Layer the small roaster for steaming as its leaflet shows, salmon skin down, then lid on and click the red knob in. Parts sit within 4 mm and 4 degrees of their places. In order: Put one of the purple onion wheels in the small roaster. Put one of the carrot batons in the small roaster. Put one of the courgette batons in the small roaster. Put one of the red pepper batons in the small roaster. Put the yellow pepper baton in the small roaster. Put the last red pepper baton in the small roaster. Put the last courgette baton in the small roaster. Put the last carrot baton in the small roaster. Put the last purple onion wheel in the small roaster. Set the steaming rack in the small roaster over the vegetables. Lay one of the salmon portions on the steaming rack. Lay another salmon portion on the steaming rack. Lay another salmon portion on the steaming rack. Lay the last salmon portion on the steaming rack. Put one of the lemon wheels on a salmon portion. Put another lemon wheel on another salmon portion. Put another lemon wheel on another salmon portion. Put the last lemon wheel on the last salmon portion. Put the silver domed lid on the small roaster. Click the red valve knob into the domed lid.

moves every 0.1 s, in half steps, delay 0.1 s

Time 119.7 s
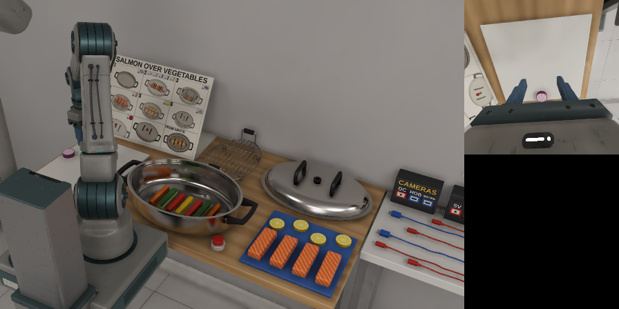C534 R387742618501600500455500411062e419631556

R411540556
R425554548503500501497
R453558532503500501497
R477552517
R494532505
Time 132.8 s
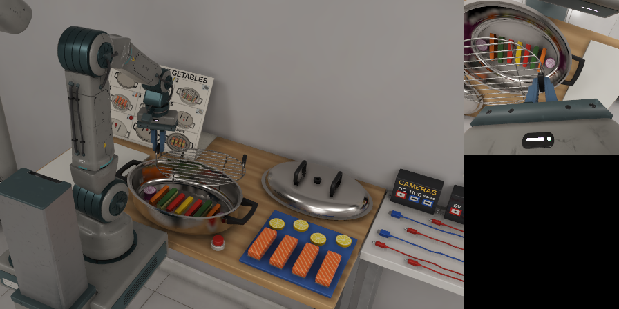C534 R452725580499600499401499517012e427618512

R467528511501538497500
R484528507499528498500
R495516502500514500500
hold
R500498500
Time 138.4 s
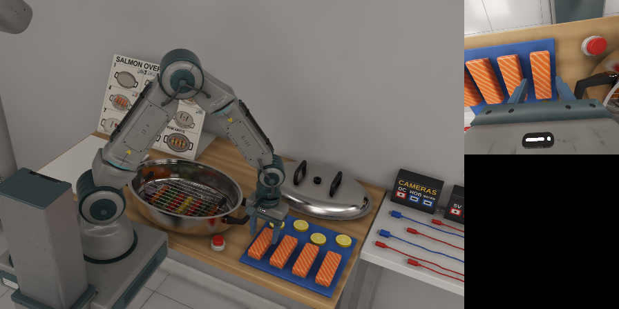C534 R534760525500600500412500548057e477634522

R500532500
R498516501
hold
hold
R500500500500500500477
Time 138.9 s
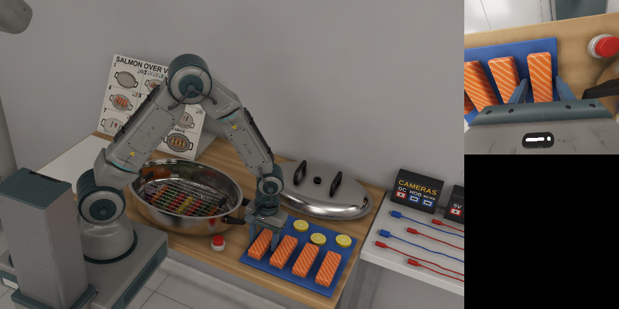C534 R534766525500600500412500548057e482637523

hold
hold
hold
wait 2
R500478500
R498454501
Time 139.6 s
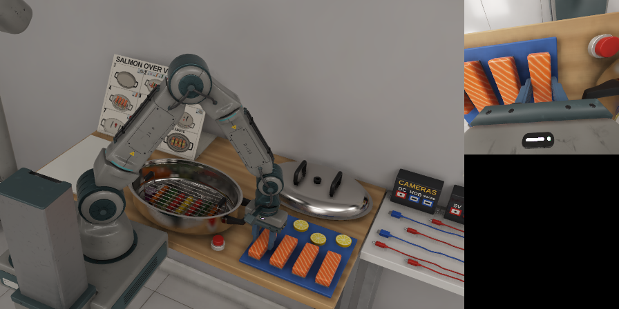C534 R534766525500600500412500548038e482637523

R495424504
R488408508500498500500
R470406520
R449420537
R425452552
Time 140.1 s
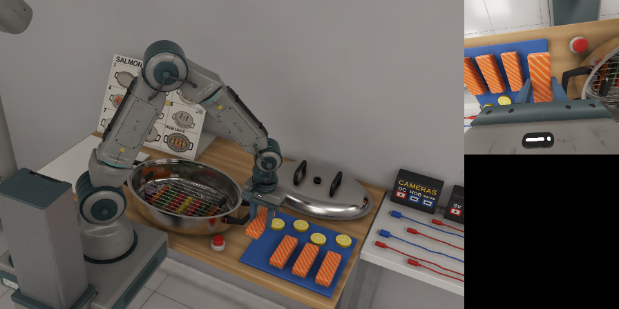C534 R530746528500600500412500548038e468628521

R413480560498498501500
R406498565
R405500566
R405500566
R404498564
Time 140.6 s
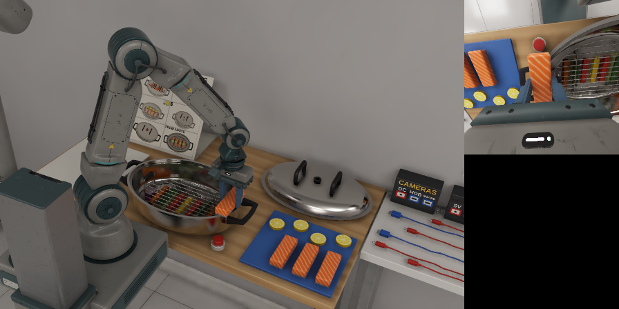C534 R507742543500600499412501547038e451622521

R405500566501498502500
R405500566
R405500566
R404500564500498500500
R406502565
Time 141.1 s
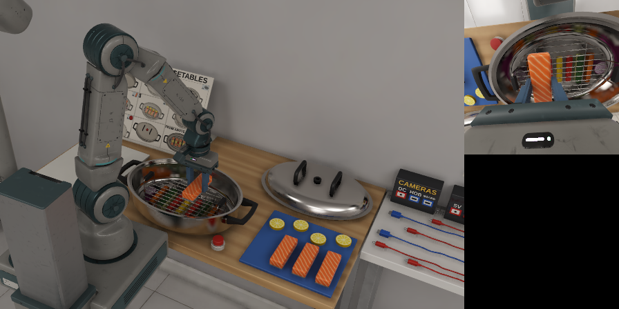C534 R482742559500600499411501546038e439619519

R406502565
R410504563
R415506559
R430508550501498502500
R450510536
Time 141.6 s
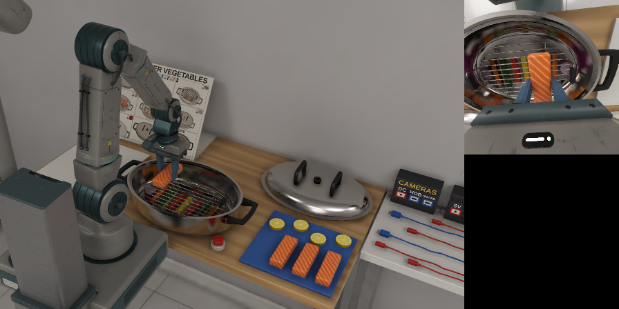C534 R459743574501600499411501545038e434619521

R473506519
hold
hold
R502500499
hold
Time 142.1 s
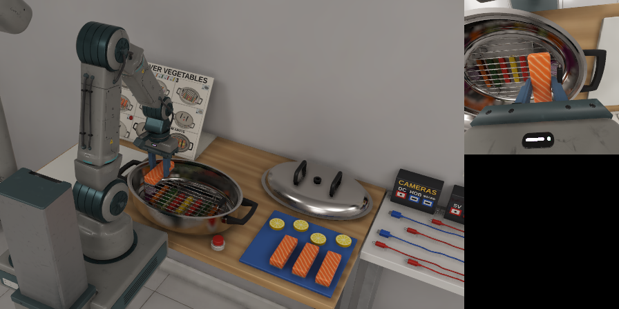C534 R454744577500600500411500545038e434619524

hold
hold
R503520501502500499500
R503542503
R503560501
R503562501
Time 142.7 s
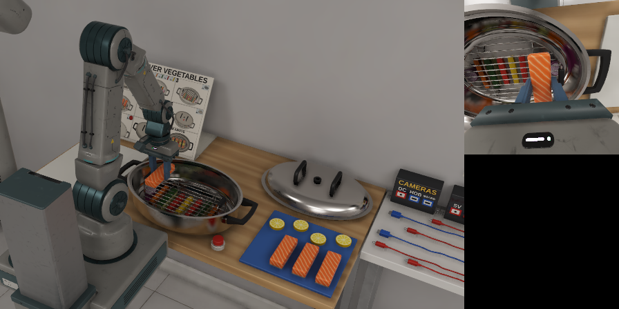C534 R454749578500600500411500545038e436620528

R500552500
R499536498499502498510
R499518498499500498506
R500504500500500500500
hold
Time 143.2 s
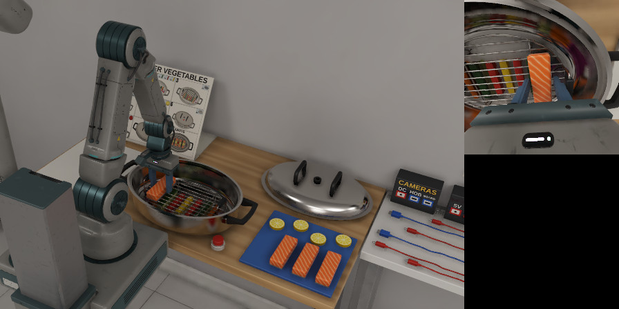C534 R455760578501600500411501545048e441624539

hold
hold
R500480500
R501456497
R511434491
